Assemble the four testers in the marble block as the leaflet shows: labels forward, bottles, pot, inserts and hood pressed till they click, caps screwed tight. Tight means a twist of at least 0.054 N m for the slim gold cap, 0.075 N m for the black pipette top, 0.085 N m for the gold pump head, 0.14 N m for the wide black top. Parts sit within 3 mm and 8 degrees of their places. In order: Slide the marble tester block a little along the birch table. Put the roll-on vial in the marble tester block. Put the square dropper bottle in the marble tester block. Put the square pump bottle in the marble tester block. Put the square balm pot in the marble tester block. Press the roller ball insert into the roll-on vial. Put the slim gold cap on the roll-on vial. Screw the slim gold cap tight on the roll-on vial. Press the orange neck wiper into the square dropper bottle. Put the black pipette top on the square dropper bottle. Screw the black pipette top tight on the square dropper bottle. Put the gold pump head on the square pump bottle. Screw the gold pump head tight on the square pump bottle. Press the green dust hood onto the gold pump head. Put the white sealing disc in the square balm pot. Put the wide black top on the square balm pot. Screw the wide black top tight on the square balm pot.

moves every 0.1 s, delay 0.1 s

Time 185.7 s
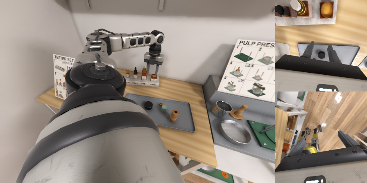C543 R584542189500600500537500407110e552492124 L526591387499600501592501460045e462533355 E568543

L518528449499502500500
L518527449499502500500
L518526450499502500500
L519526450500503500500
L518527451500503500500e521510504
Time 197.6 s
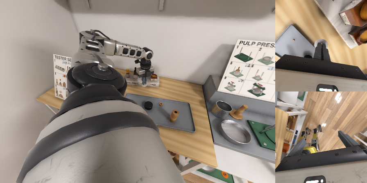C543 R584542189500600500537500407110e552492124 L515610390500600499588501547004e457533353 E568543

L530488540501484501500
L528490538501485501500e554506505
L524493534501487500500
L520497528502491500500
L512502518502495501500
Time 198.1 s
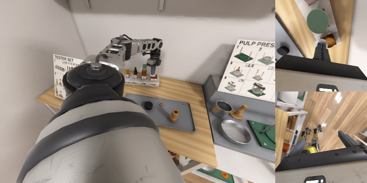C543 R584542189500600500537500407110e552492124 L531604411500600498570501572004e486539357 E568543

L504503509
L500502503501499500500
hold
hold
hold
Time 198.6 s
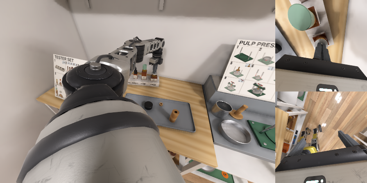C543 R584542189500600500537500407110e552492124 L535605416500600500566501575004e497540355 E568543

L499505500
L499510500
L500511500
L501509500
L500507500
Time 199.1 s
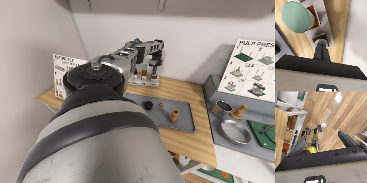C543 R584542189500600500537500407110e552492124 L535608416500600500566501575004e498542355 E568543

L500506501
L500503501
L500500501
hold
hold
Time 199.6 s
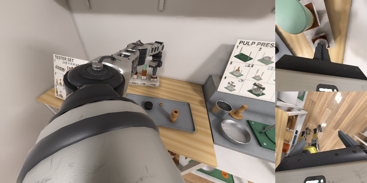C543 R584542189500600500537500407110e552492124 L535610416499600499566501575004e499543354 E568543

hold
L499500501500501500540
L499500501500501500540
L500500500500500500540
L501500500500500500530
L500500500
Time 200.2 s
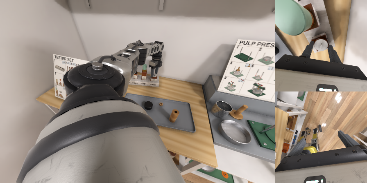C543 R584542189500600500537500407110e552492124 L535610416500600499566501575064e499543354 E568543

hold
L499495497501499500500
L498487490
L495485481500495500500
L493492471499489500500
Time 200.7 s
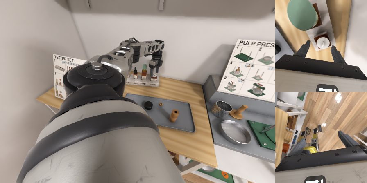C543 R584542189500600500537500407110e552492124 L534606413499600500565500576070e493541356 E568543

L491499464499485500500
L490503458500481500500
L489506451500477500500
L487509446499475500500
L487510445499475500500
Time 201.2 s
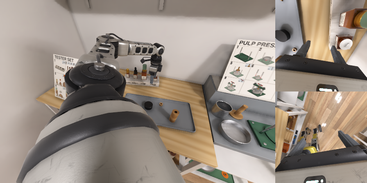C543 R584542189500600500537500407110e552492124 L529607390499600501535499594070e469537356 E568543

L487510446499475500500
L487511446499475500500
L487513446499474500500
L488514447499474500500
L490517456499479500500
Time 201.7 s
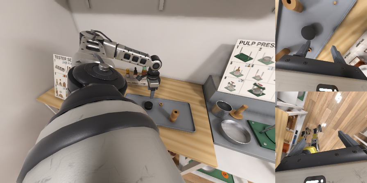C543 R584542189500600500537500407110e552492124 L521613360500600500488500599070e455532352 E568543

L493520470499485500500
L496516484499491500500
L499508495
L500503499
L500501500500500500500
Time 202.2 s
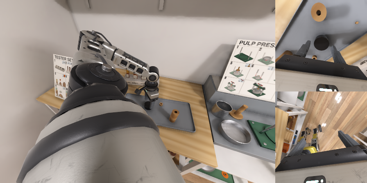C543 R584542189500600500537500407110e552492124 L519620349500600500468500595070e454532352 E568543

hold
hold
L500506501
L500511502
L500512502
L500511501
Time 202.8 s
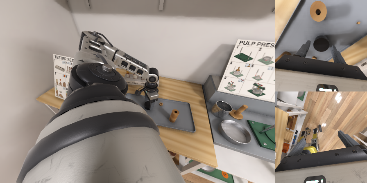C543 R584542189500600500537500407110e552492124 L519623349500600500468500595070e455533353 E568543

L501508500
L501505500
hold
hold
hold
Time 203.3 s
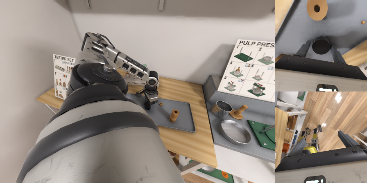C543 R584542189500600500537500407110e552492124 L519626350500600500468500595070e457534353 E568543

L500500500500500500460
L500500500500500500460
L500500500500500500460
L500500500500500500490
L500496502500497500490
L501488505500492500490
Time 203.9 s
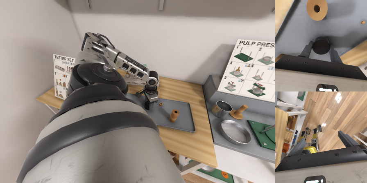C543 R584542189500600500537500407110e552492124 L519626350500600500468500595054e457534353 E568543

L503484512500482500500
L506486522500467500500
L507489529500457500500
L507489530500455500500
L507489530500455500500
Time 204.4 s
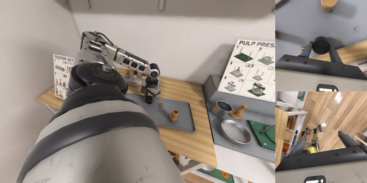C543 R584542189500600500537500407110e552492124 L521620359500600499428500570054e456533353 E568543

L507489530501455500500
L508489530501454500500
L507490530501454500500
L507490530500455500500
L507489531500455499500
